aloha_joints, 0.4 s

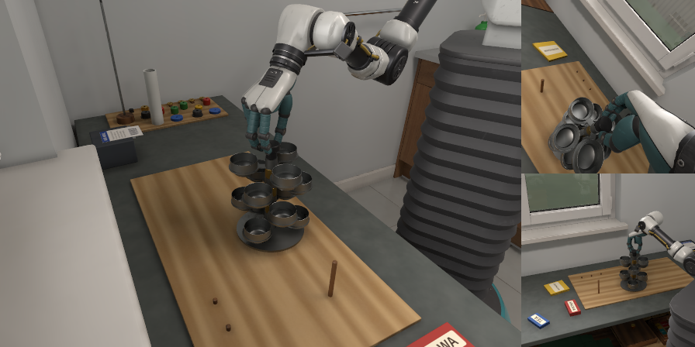R joints 35 13 82 10 -80 4, 604 -336 1005, 0 0 -100, 99 -11 0, 25, tips 14 27 124, 24 67 125, 6 66 124, -9 40 61, -21 39 55. Torso joints 446. Base. Camera 1136 -1 1320, -71 -48 -52, -56 83 0
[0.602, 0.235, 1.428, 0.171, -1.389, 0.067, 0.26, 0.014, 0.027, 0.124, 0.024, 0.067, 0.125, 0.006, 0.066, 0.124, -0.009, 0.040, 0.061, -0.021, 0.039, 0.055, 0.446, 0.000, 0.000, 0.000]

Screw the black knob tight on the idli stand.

[0.696, 0.048, 1.201, -0.470, -1.484, 0.865, 0.11, 0.017, 0.038, 0.121, 0.023, 0.060, 0.124, 0.006, 0.064, 0.123, -0.010, 0.041, 0.057, -0.021, 0.040, 0.052, 0.446, 0.000, 0.000, 0.000]
